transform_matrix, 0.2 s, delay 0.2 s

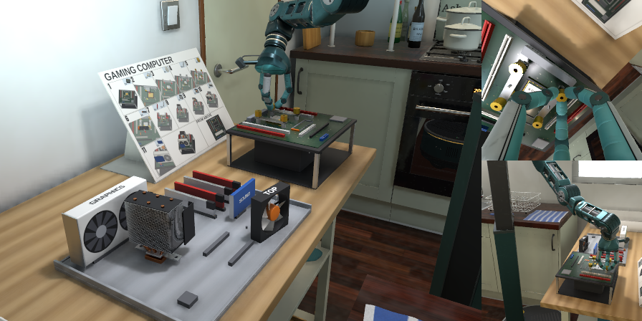R 336 -413 141, -1 -2 -100, -43 -90 2, 11, tips 0 -15 151, 12 7 152, -12 7 151. Base. Camera 431 759 488, 0 -91 -41, -100 0 0
matrix: 0.900 -0.435 -0.008 0.336 -0.435 -0.900 -0.020 -0.413 0.001 0.021 -1.000 0.141; gripper: 0.011; thumb: 0.000 -0.015 0.151; index: 0.012 0.007 0.152; middle: -0.012 0.007 0.151
base: 0.000 0.000 0.000

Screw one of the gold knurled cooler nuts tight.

matrix: 0.219 -0.976 0.000 0.337 -0.976 -0.219 0.004 -0.414 -0.004 -0.001 -1.000 0.142; gripper: 0.000; thumb: 0.000 -0.001 0.144; index: -0.006 -0.004 0.140; middle: 0.005 -0.003 0.141
